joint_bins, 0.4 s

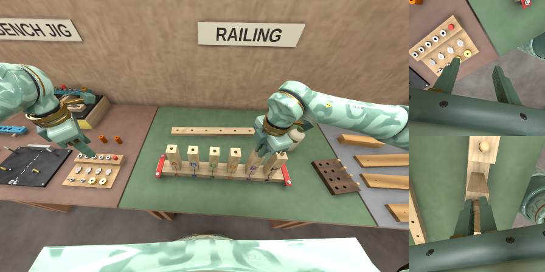R joints 78 51 -80 124 -139 113 110, 378 -198 1007, 1 0 -100, -97 -25 -1, 10. L joints 51 68 -39 121 132 -135 43, 376 352 1055, -1 1 -100, -78 -63 0, 53. Torso joints 387. Base. Head -1 52. Camera 124 -1 1417, 62 -1 -78, -2 -100 0

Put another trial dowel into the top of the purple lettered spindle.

129 128 129 129 129 130 128 0 128 128 128 128 128 128 128 123 128 128 128 128 128 128
